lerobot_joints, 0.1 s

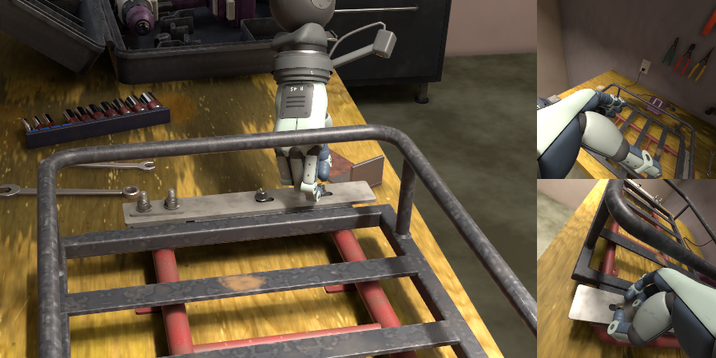R joints 134 15 7 100 -16 -18 -37, 525 -138 978, -19 9 -98, 76 65 -9, 9, tips 14 24 91, 15 55 92, 5 36 62, -8 34 55. L joints 158 49 66 103 57 -16 31, 517 159 1351, 33 -78 -53, -86 -48 17, 81, tips 13 10 103, 18 -89 104, 3 -89 105, -11 -90 102. Torso joints 756. Camera 1046 505 1470, -50 -71 -50, -83 56 2
{"right_j1.pos": 134.5, "right_j2.pos": 14.7, "right_j3.pos": 6.8, "right_j4.pos": 100.1, "right_j5.pos": -15.7, "right_j6.pos": -18.5, "right_j7.pos": -37.2, "right_grip.pos": 12, "right_thumb_x.pos": 14.3, "right_thumb_y.pos": 23.8, "right_thumb_z.pos": 90.6, "right_index_x.pos": 14.5, "right_index_y.pos": 55.4, "right_index_z.pos": 92.0, "right_middle_x.pos": 5.0, "right_middle_y.pos": 36.2, "right_middle_z.pos": 62.2, "right_ring_x.pos": -8.5, "right_ring_y.pos": 34.2, "right_ring_z.pos": 55.0, "left_j1.pos": 157.8, "left_j2.pos": 48.8, "left_j3.pos": 65.6, "left_j4.pos": 102.6, "left_j5.pos": 56.7, "left_j6.pos": -15.6, "left_j7.pos": 30.5, "left_grip.pos": 100, "left_thumb_x.pos": 12.6, "left_thumb_y.pos": 10.3, "left_thumb_z.pos": 103.3, "left_index_x.pos": 17.8, "left_index_y.pos": -89.0, "left_index_z.pos": 104.3, "left_middle_x.pos": 3.3, "left_middle_y.pos": -89.5, "left_middle_z.pos": 105.3, "left_ring_x.pos": -10.6, "left_ring_y.pos": -90.1, "left_ring_z.pos": 102.1, "t1.pos": 755.8}

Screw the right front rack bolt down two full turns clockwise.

{"right_j1.pos": 134.4, "right_j2.pos": 14.8, "right_j3.pos": 6.8, "right_j4.pos": 100.0, "right_j5.pos": -15.8, "right_j6.pos": -18.4, "right_j7.pos": -37.3, "right_grip.pos": 10, "right_thumb_x.pos": 14.3, "right_thumb_y.pos": 25.4, "right_thumb_z.pos": 90.6, "right_index_x.pos": 14.5, "right_index_y.pos": 53.3, "right_index_z.pos": 92.0, "right_middle_x.pos": 5.0, "right_middle_y.pos": 36.3, "right_middle_z.pos": 62.4, "right_ring_x.pos": -8.5, "right_ring_y.pos": 34.2, "right_ring_z.pos": 55.1, "left_j1.pos": 157.8, "left_j2.pos": 48.8, "left_j3.pos": 65.6, "left_j4.pos": 102.6, "left_j5.pos": 56.7, "left_j6.pos": -15.6, "left_j7.pos": 30.5, "left_grip.pos": 100, "left_thumb_x.pos": 12.6, "left_thumb_y.pos": 10.3, "left_thumb_z.pos": 103.3, "left_index_x.pos": 17.8, "left_index_y.pos": -89.0, "left_index_z.pos": 104.3, "left_middle_x.pos": 3.3, "left_middle_y.pos": -89.5, "left_middle_z.pos": 105.3, "left_ring_x.pos": -10.6, "left_ring_y.pos": -90.1, "left_ring_z.pos": 102.1, "t1.pos": 755.8}
